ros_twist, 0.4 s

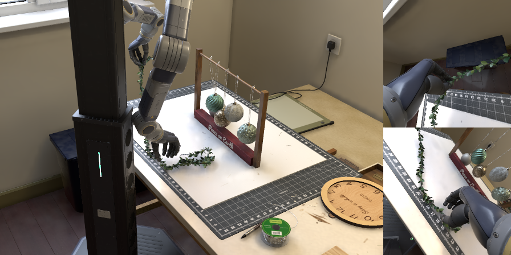R 29 -154 99, 4 -2 -100, 94 -34 4, 23, tips 15 28 124, 22 66 125, 4 66 125, -13 67 122, -27 68 109. L 556 80 221, -5 -17 -98, -26 -95 18, 0, tips 15 -41 124, 22 -52 126, 6 -52 126, -12 -47 122, -28 -49 109. Camera -1387 -538 1088, 84 17 -51, 21 -98 3

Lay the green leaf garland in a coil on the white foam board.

right_twist: {linear: {x: 0.003, y: 0.002, z: -0.011}, angular: {x: 0.00, y: 0.00, z: 0.00}}
right_gripper: {position: 0.022}
right_thumb: {thumb_x: 0.000, thumb_y: 0.005, thumb_z: 0.000}
right_index: {index_x: -0.002, index_y: -0.006, index_z: -0.001}
right_middle: {middle_x: 0.000, middle_y: 0.000, middle_z: 0.000}
right_ring: {ring_x: 0.000, ring_y: -0.007, ring_z: -0.001}
right_little: {little_x: 0.000, little_y: -0.004, little_z: 0.000}
left_twist: {linear: {x: 0.000, y: 0.000, z: 0.000}, angular: {x: 0.00, y: 0.00, z: 0.00}}
left_gripper: {position: 0.000}
left_thumb: {thumb_x: 0.000, thumb_y: 0.000, thumb_z: 0.000}
left_index: {index_x: 0.000, index_y: 0.000, index_z: 0.000}
left_middle: {middle_x: 0.000, middle_y: 0.000, middle_z: 0.000}
left_ring: {ring_x: 0.000, ring_y: 0.000, ring_z: 0.000}
left_little: {little_x: 0.000, little_y: 0.000, little_z: 0.000}
